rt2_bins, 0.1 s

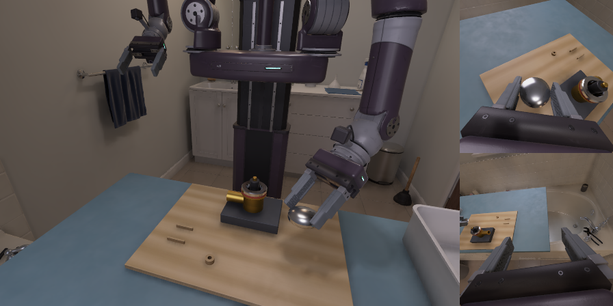R 256 -309 1164, 81 10 -58, 14 -99 2, 94. L 489 197 952, 56 -50 -66, -67 -74 -1, 57. Base. Camera 882 170 1240, -87 -27 -42, -30 95 1

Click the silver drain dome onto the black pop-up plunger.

0 128 128 128 128 128 128 0 115 122 138 127 129 123 127 128 128 128
